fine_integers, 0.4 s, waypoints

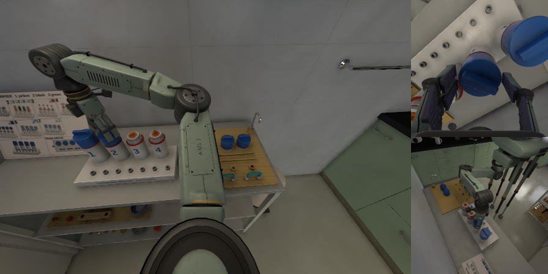R 656 340 192, 0 0 -100, 60 80 0, 73. Base. Head -5 45. Camera 237 -7 548, 71 -6 -71, -9 -100 0
65639,33980,19151,9901,29793,-31,7262,0,0,0,-868,7842

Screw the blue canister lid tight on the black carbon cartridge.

65659,33955,19147,-3125,31219,-18,7265,3,-5,0,-864,7843
